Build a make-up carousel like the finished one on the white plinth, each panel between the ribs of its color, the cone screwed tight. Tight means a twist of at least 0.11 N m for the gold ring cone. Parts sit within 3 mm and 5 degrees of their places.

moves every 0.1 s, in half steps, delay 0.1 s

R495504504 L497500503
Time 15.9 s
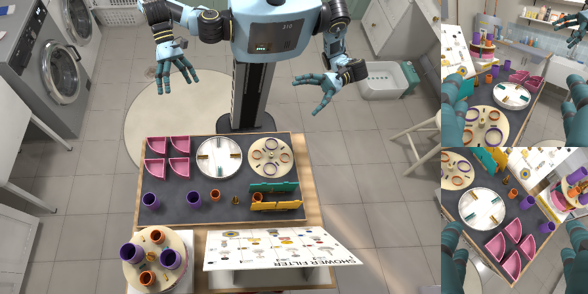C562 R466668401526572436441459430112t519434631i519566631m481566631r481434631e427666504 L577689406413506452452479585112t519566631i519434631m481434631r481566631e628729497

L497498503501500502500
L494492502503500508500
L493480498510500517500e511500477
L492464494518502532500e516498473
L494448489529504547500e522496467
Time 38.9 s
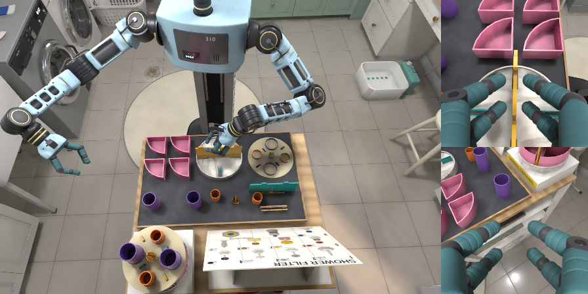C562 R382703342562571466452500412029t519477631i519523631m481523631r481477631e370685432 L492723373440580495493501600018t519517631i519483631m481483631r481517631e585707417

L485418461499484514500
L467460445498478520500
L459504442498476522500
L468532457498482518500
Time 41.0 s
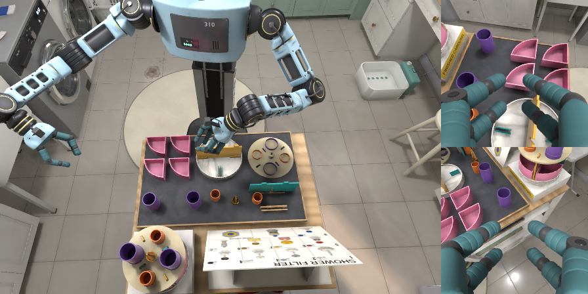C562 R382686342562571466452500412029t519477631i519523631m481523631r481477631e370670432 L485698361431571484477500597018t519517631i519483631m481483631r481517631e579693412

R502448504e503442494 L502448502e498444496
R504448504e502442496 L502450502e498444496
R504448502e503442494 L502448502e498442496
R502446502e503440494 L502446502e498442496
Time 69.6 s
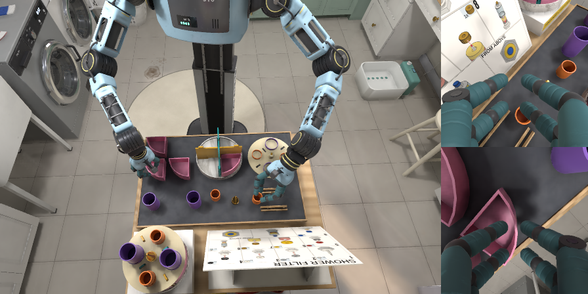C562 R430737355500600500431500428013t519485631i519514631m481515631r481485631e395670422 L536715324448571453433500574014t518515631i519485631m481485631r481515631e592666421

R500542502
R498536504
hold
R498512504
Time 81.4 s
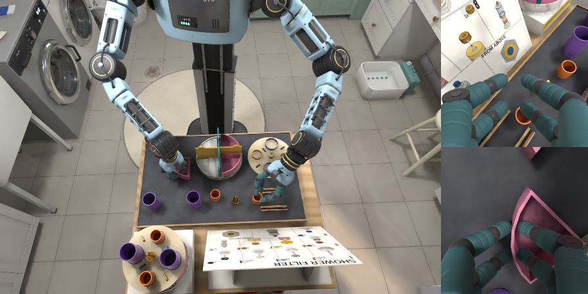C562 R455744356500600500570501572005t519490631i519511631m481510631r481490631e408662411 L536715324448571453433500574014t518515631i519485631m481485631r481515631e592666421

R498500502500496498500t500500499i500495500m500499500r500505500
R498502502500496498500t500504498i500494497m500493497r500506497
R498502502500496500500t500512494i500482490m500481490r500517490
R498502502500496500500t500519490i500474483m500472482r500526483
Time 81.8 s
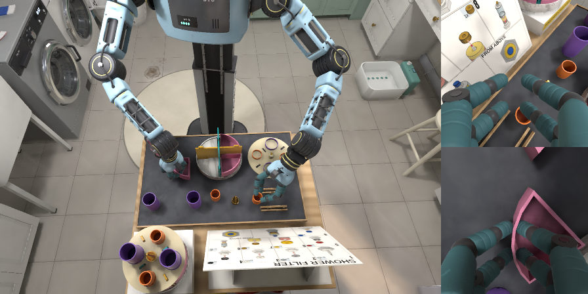C562 R455744356500600500568500573000t519492631i519508632m481509632r481493632e408662411 L536715324448571453433500574014t518515631i519485631m481485631r481515631e592666421

R500498502500496500500t500520488i500472481m500470480r500528481
R506480501t500519489
R514458497m500471481
R535436489
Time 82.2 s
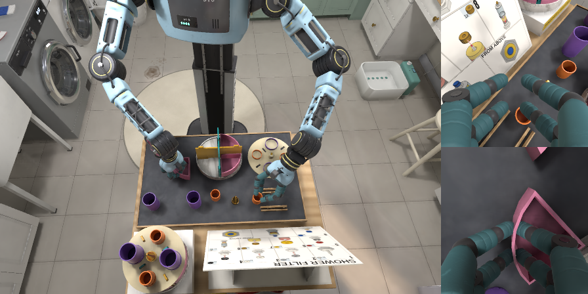C562 R455743356500600500566500575000t519494630i519507630m481507631r481494630e408662410 L536715324448571453433500574014t518515631i519485631m481485631r481515631e592666421

R558424483
R582426479
R596438482
R600472501
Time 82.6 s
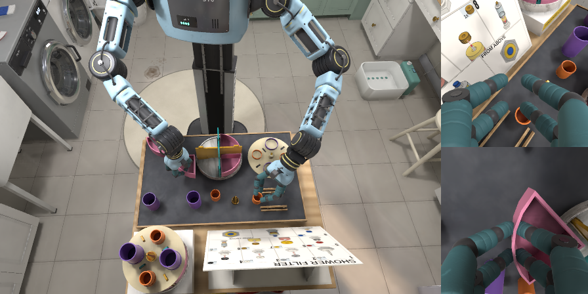C562 R464732353500600500566500575000t519494630i519507630m481507631r481494630e412658407 L536715324448571453433500574014t518515631i519485631m481485631r481515631e592666421

R595506518500502500500
R572532530
R548540530
R522530522
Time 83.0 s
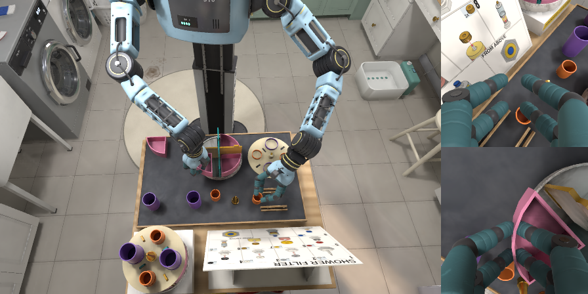C562 R480730354500600500567500575000t519494630i519507630m481507631r481494630e426658406 L536715324448571453433500574014t518515631i519485631m481485631r481515631e592666421

hold
R499506506
hold
hold
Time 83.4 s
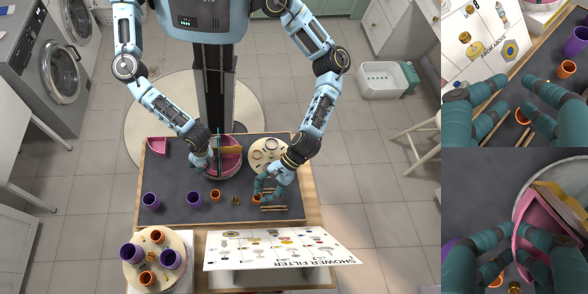C562 R483734357500600500567500574000t519494630i519507630m481507631r481494630e428659407 L536715324448571453433500574014t518515631i519485631m481485631r481515631e592666421

hold
R500504502
R500508502502500498500
R500512504502500496500
R500514504502500496500
R500514504
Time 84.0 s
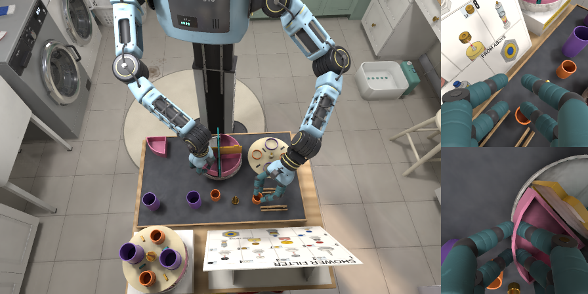C562 R483735357501600501567499574000t519494630i519507630m481507631r481494630e428660407 L536715324448571453433500574014t518515631i519485631m481485631r481515631e592666421

R500514504
R500514504
R500516504
R500516504
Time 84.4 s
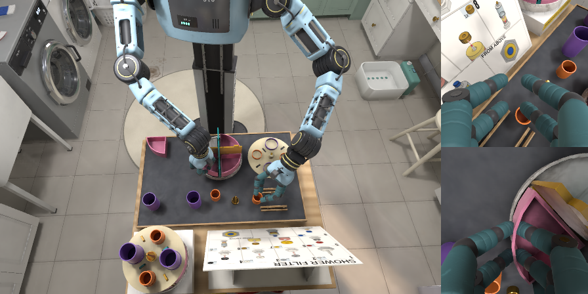C562 R483737357502600501567498574000t519494630i519507630m481507631r481494630e429661407 L536715324448571453433500574014t518515631i519485631m481485631r481515631e592666421

R500516504
R498514502
R498512502
hold
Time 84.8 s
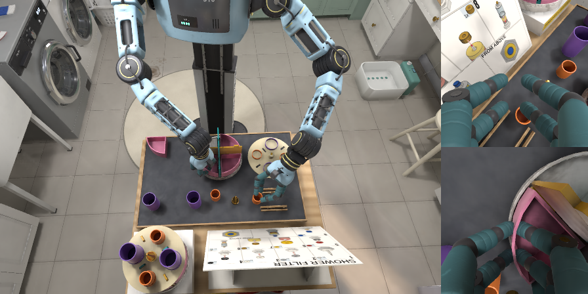C562 R484740358502600501567498574000t519494630i519507630m481507631r481494630e430662408 L536715324448571453433500574014t518515631i519485631m481485631r481515631e592666421

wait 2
Rt500512494i500481489m500480489r500519489
Rt500503499i500495498m500495498r500505498
Rt500498500i500501500m500502500r500498500
Rt500497500i500503500m500503500r500497500
Rt500495500i500506500m500506500r500494500
Rt500493500i500507500m500506500r500493500
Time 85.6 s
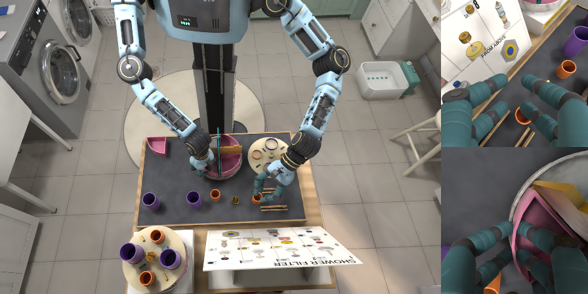C562 R484740357502600501567498574001t519491630i519509631m481509631r481491631e431662408 L536715324448571453433500574014t518515631i519485631m481485631r481515631e592666421

Rt500495500i500505500r500495500
Ri500502500m500502500
R498494504e497486494
R498474504t500500501
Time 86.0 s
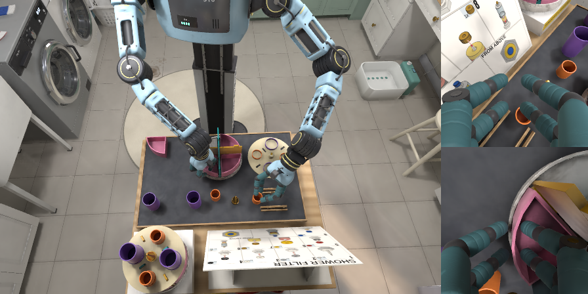C562 R484740357502600501567498574013t519485630i519515631m481515631r481486631e431662408 L536715324448571453433500574014t518515631i519485631m481485631r481515631e592666421

R494448503
R481418508
R462404517
R433408528
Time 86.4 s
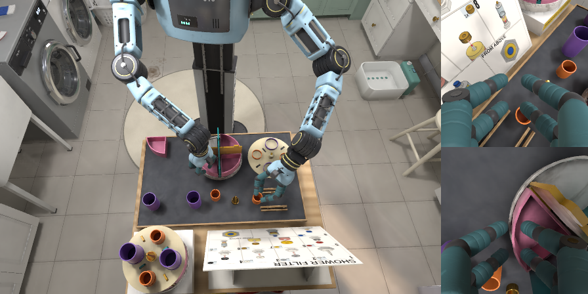C562 R483733358502600501567498574013t519485631i519515631m481515631r481485631e426659406 L536715324448571453433500574014t518515631i519485631m481485631r481515631e592665421

R406426540
R385456550e372476523
R373482557500500502500e370480537
R364502561
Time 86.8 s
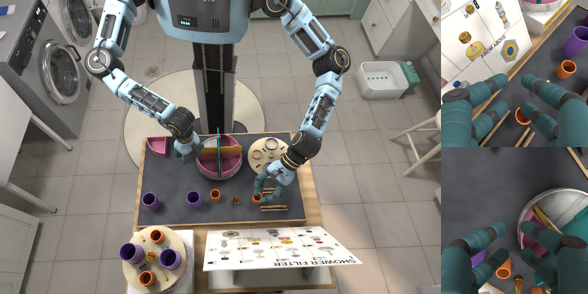C562 R470719363502600500567499574013t519485631i519515631m481515631r481485631e406654407 L536715324447571453433500574014t518515631i519485631m481485631r481515631e592665421

R362514561
R366522561502500502500
R373534557
R387550551
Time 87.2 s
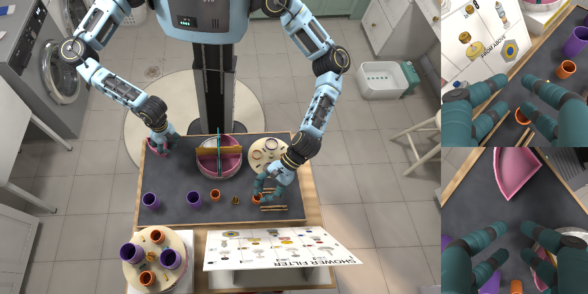C562 R447720373501600499567500574013t519485631i519515631m481515631r481485631e385653418 L536715324447571453433500574014t518515631i519485631m481485631r481515631e592666421

R408564542
R439568529
R464562517500500502500
R485540509
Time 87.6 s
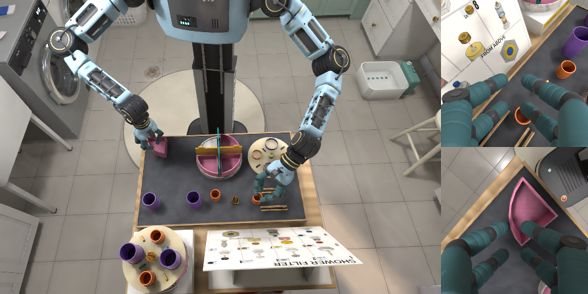C562 R431729380501600500567499574013t519485631i519515631m481515631r481485631e375653428 L536715324448571453433500574014t518515631i519485631m481485631r481515631e592666421

hold
hold
R500502502
hold
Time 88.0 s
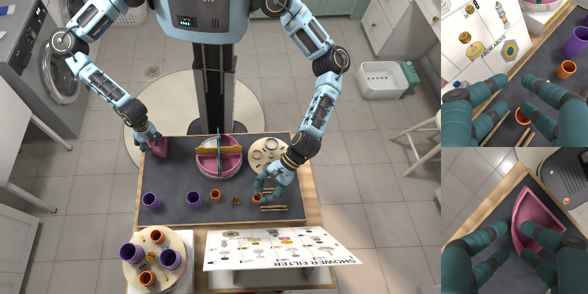C562 R429734381500600500567500574013t519485631i519515631m481515631r481485631e375655430 L536715324448571453433500574014t518515631i519485631m481485631r481515631e592666421

hold
R498512502500496500500
R498524502500492500500
R498536502500490500500
R498542502
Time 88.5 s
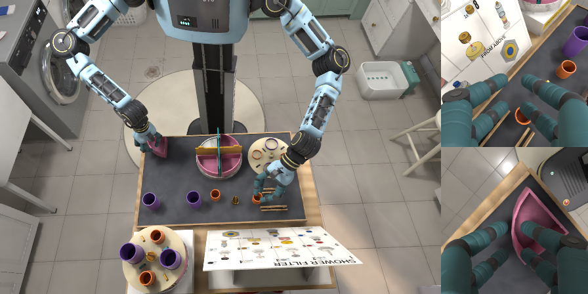C562 R429737381500600500565500576013t519485631i519515631m481515631r481485631e375655429 L536715324448571453433500574014t518515631i519485631m481485631r481515631e592666421

R498542502
R500538502
R500528502
hold
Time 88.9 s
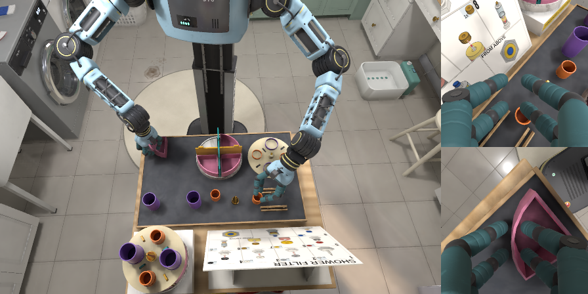C562 R428743381500600500563500578013t519485631i519515631m481515631r481485631e377658429 L536715324448571453433500574014t518515631i519485631m481485631r481515631e592666421

hold
hold
Rt500503500i500498500m500498500r500501501
R500502502500502500500t500506500i500496500m500495500r500504501
R500502502500504500500i500496500
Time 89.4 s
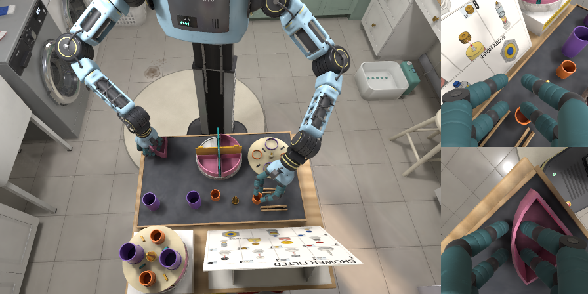C562 R428744381500600500563500578011t519487631i519514631m481514631r481486631e377659429 L536715324448571453433500574014t518515631i519485631m481485631r481515631e592666421

Rt500506500i500496500m500495500r500505500
R500502502500504500500t500506500i500496500m500495500r500506500
R500502502500504500500i500496500m500495500r500506500
R500502502500506500500t500502500i500499500m500497500r500503500e498490496
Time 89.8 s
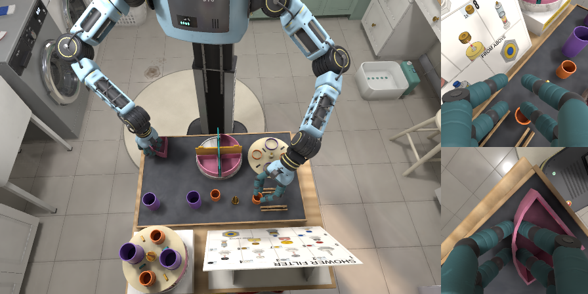C562 R428744381500600500565500576001t519493632i519510631m481509631r481491632e378659429 L536715324448571453433500574014t518515631i519485631m481485631r481515631e592666421

Rt500509495i500488494m500488494r500512494
R500502502500504500500t500516490i500477487m500477486r500522486
R500498502500506500500t500521487i500470481m500470480r500529480
R510482505500514500500
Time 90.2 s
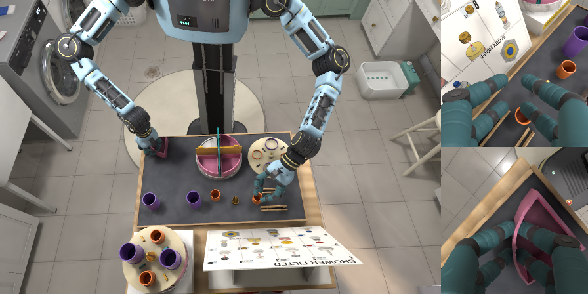C562 R429744381500600500567500574000t519495630i519508631m481507631r481494631e378658428 L536715324448571453433500574014t518515631i519485631m481485631r481515631e592666421

R525464508498526500500t500519489
R553454515498548500500
R577454519500570500500r500527482
R594464524500586500500
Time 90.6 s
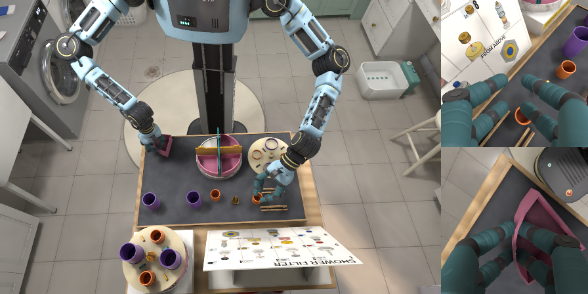C562 R434738382500600499580500561000t519495630i519508630m481507631r481494631e378658428 L536715324448571453433500574014t518515631i519485631m481485631r481515631e592666421

R602470525500594500500
R606476527500596500500
R606478529500598498500
R606480527500598498500e567532472
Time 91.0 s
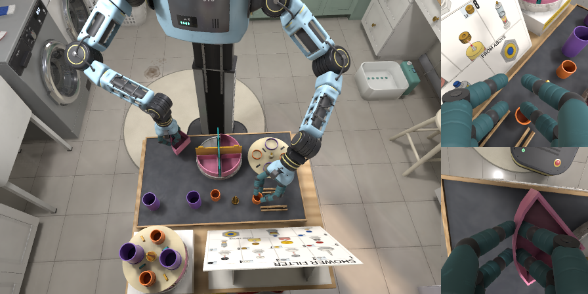C562 R451733386499600500599501511000t519495630i519508630m481507631r481494631e385662424 L536715324448571453433500574014t518515631i519485631m481485631r481515631e592666421

R606482525500598498500e573532472
R609490519500596498500
R607500515500588500500
R590514504500568500500
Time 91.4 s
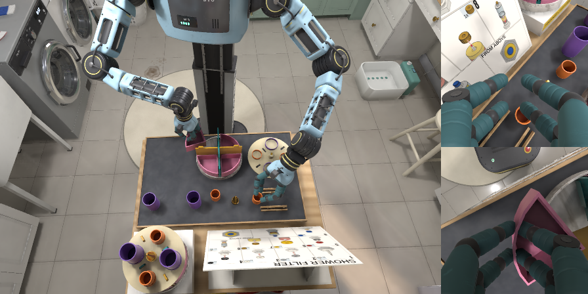C562 R470730390500600500589500455000t519495630i519508630m481507631r481494631e397669419 L536715324448571453433500574014t518515631i519485631m481485631r481515631e592666421

R569524496500544500500
R539522493498524498500
R516514495
R502506500498502498500
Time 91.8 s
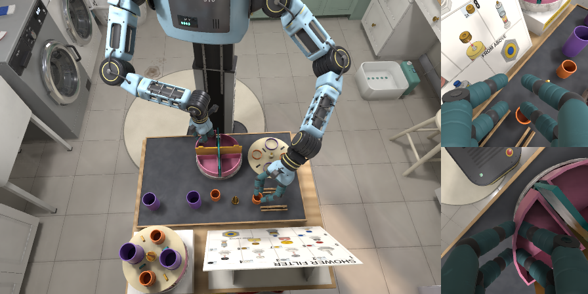C562 R481733389499600500575501433000t519495630i519508630m481507631r481494631e410673418 L536715324448571453433500574014t518515631i519485631m481485631r481515631e592666421

hold
hold
hold
R498502502
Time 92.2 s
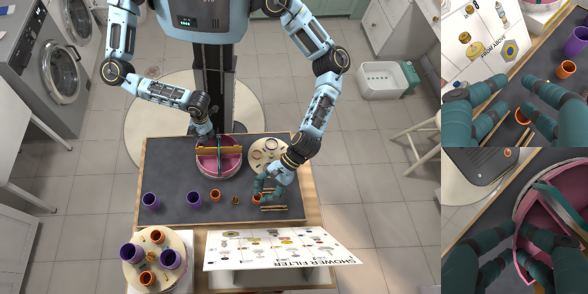C562 R481734389500600500574500433000t519495630i519508630m481507631r481494631e411674418 L536715324448571453433500574014t518515631i519485631m481485631r481515631e592666421

R498506500498498498500
R496510500496496498500
R496512500496494496500
R498514502496494498500
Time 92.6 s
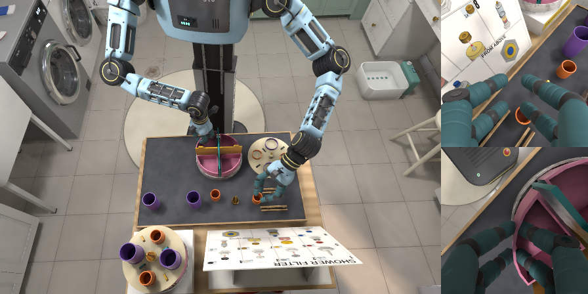C562 R481735389501600499575499434000t519495630i519508630m481507631r481494631e410674418 L536715324448571453433500574014t518515631i519485631m481485631r481515631e592666421

R498514502498496498500
R500516500
R500516500
R500514500
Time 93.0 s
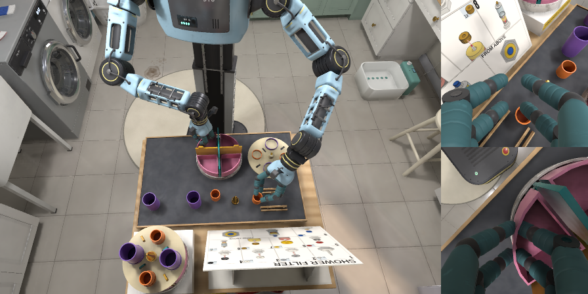C562 R481737389502600498577497436000t519495630i519508630m481507631r481494631e410674419 L536715324448571453433500574014t518515631i519485631m481485631r481515631e592666421

R500514500t499518490i500471481m500471480
R500514502
R500514502
R498512502
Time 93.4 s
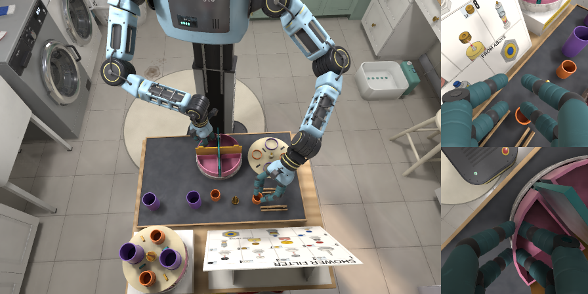C562 R482739388502600498577498436000t518495630i519508630m481507631r481494631e411675419 L536715324448571453433500574014t518515631i519485631m481485631r481515631e592666421

R498508502
hold
hold
Rt500510495i500483491m500483491r500516492 L501504516493508485500t500509500i500491499m500491500r500509500
Rt500501499i500498499m500498499r500502499 L505508533486516471500i500491499
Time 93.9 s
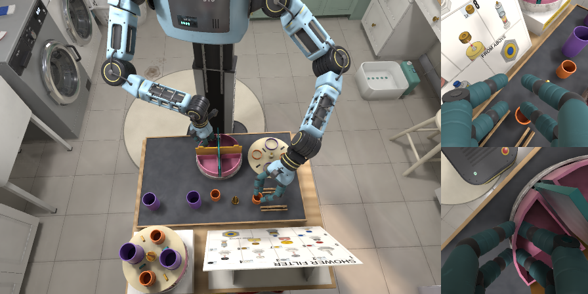C562 R482740388502600498577497436000t518495630i519508630m481507630r481494631e411675419 L536715324448571453433500574014t518515631i519485631m481485631r481515631e592666421

Rt500498500i500502500m500502500r500498500 L511512557478528448500i500493500
Rt500496500i500504500m500504500r500496500 L516516576474538432500t500503500
Rt500492500i500507500m500506500r500493500 L518518590473548417500
Rt500492500i500507500m500507500r500493500 L520520596473554411500i500499500
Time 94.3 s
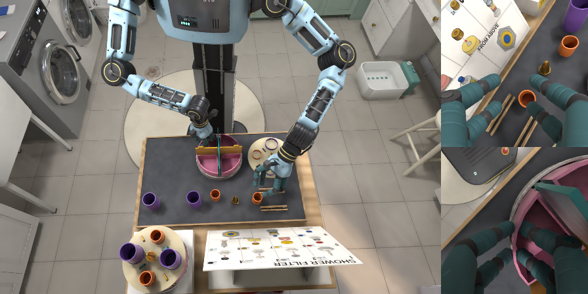C562 R482740388502600498577497436002t519492631i519511631m481509631r481491631e411675419 L538717331460577451446523581031t518524631i519477631m481477631r481523631e596662424

Rt500495500i500503500m500504500r500496500 L522522598480556408500
R498498502i500499500 L522522600484558404500
R498480502i500499500 L522522600490558403500
R496454502 L522522598496558403500
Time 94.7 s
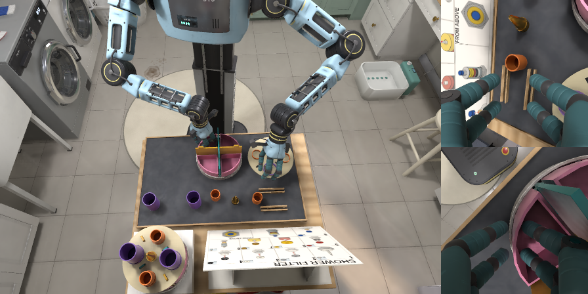C562 R481740389502600498577497436014t519485631i519516631m481515631r481485631e411675419 L542721348487585448495551586032t518524631i519476631m481476631r481523631e601656429

R488422501498508496500 L522524598504558404500
R476402500497520492500 L522526598510556405500
R454396496495540486500e433472506 L522532594514554407500e481530490
R434404494496558480500 L521540584517548413500
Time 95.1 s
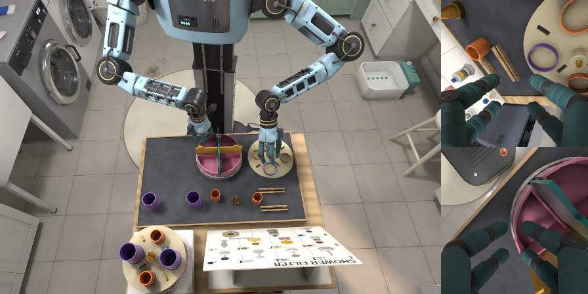C562 R480729388504600497574495433014t519485631i519515631m481515631r481485631e407673419 L547725364517583447551539577032t518524631i519476631m481476631r481523631e601658430

R416426493496572472500 L519546562516536431500
R406452492499580466500 L515548539512524451500
R402472492501584462500 L510536521508512473500
R401482490503584460500
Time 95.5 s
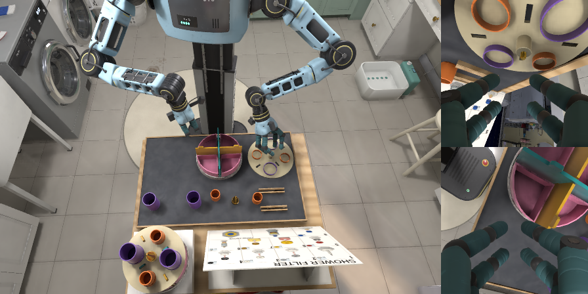C562 R468715387517598491543484411014t519485631i519515631m481515631r481485631e391671426 L551731375538575447577505563032t518524631i519476631m481476631r481524631e597664429

R403488490508584458500 L501508506
R403490490512582457500
R407498490514578457500
R412506491516572459500
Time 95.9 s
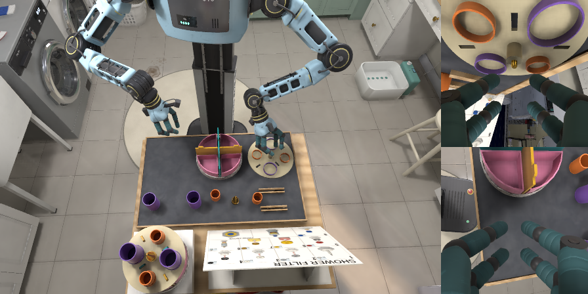C562 R452712385534592482491484402014t519485631i519515631m481515631r481485631e375668443 L552734377541574447579500561032t518524631i519476631m481476631r481524631e596666429

R430520494513556467500
R450530496510538475500 L500502500
R474528498505520486500 L500502500
hold
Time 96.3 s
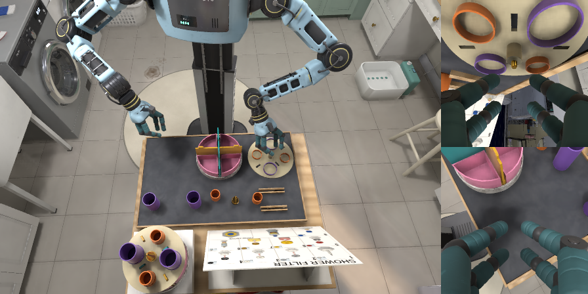C562 R440714383545586475455498411014t519485631i519515631m481515631r481485631e367663456 L552734377541574447579500561032t518524631i519476631m481476631r481524631e596666429

hold
R500502502
hold
hold
hold
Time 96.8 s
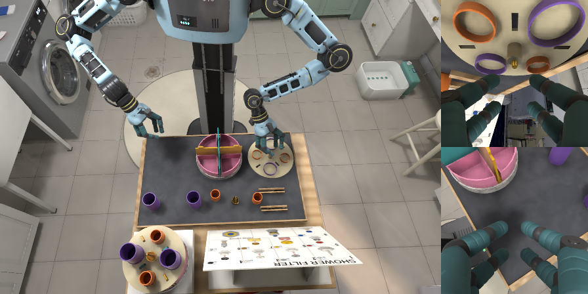C562 R438716383546585475452500412014t519485631i519515631m481515631r481485631e366663457 L552734376541574448579500562032t518524631i519476631m481476631r481524631e596666429

hold
R502502502 L502502502
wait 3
L502516498498498500500
L504530496498496500500
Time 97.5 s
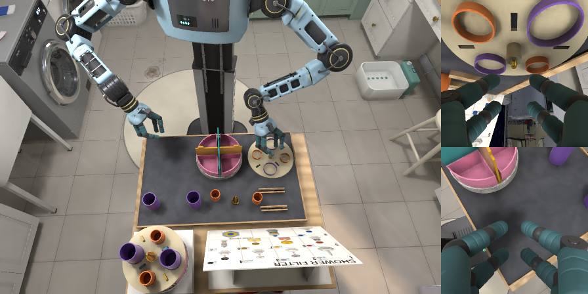C562 R438716383546585475452500412014t519485631i519515631m481515631r481485631e366663457 L552734376541574448579500562032t518524631i519476631m481476631r481524631e596666429

L507544493
L507546493
L506544495
L506536497
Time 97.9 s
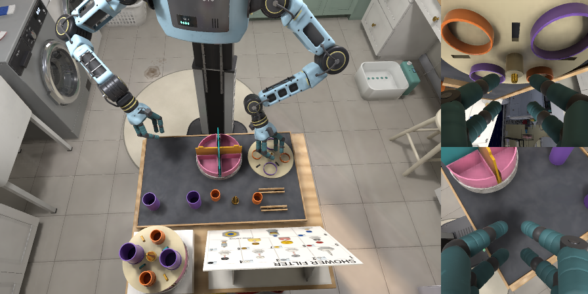C562 R438716383546585475452500412014t519485631i519515631m481515631r481485631e366663457 L553740375542574448578500563032t518524631i519476631m481476631r481524631e594668429

L502524498
hold
hold
hold
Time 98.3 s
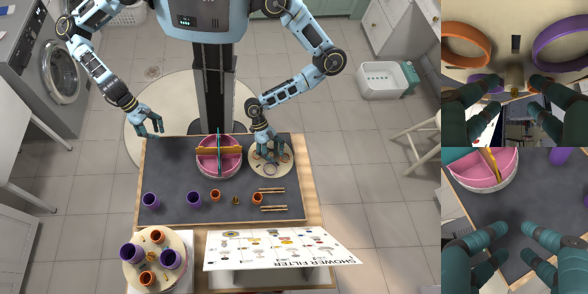C562 R438716383546585475452500412014t519485631i519515631m481515631r481485631e366663457 L553744374542574448578500563032t518524631i519476631m481476631r481524631e593670429

Lt500494500i500506500m500506500r500495500
L502500502500502500500t500488500i500512500m500512500r500489500
Lt500488500i500512500m500512500r500489500
L500502502500504500500t500498499i500504499m500504499r500496499
L500502502500504500500t500491495i500516492m500513493r500487494
